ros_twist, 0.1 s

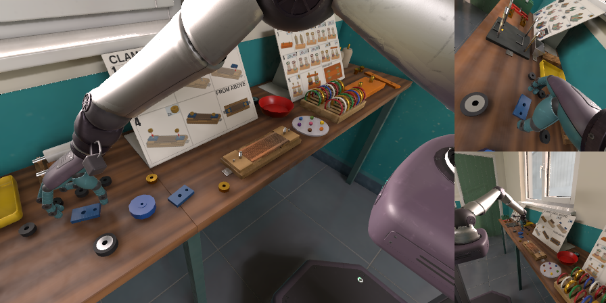R 560 494 34, 0 0 -100, 34 94 0, 72, tips 15 3 125, 23 90 125, 6 91 125, -10 40 66, -21 39 59. Base. Camera 125 453 446, 59 -50 -64, -63 -77 2

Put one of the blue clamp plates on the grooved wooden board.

twist: {linear: {x: -0.001, y: 0.001, z: -0.051}, angular: {x: 0.00, y: 0.00, z: 0.00}}
gripper: {position: 0.066}
thumb: {thumb_x: -0.001, thumb_y: 0.056, thumb_z: 0.000}
index: {index_x: 0.000, index_y: -0.065, index_z: 0.000}
middle: {middle_x: 0.000, middle_y: -0.061, middle_z: 0.000}
ring: {ring_x: 0.000, ring_y: 0.000, ring_z: 0.000}
little: {little_x: 0.000, little_y: 0.000, little_z: 0.000}
cmd_vel: {linear: {x: 0.000, y: 0.000}, angular: {z: 0.00}}
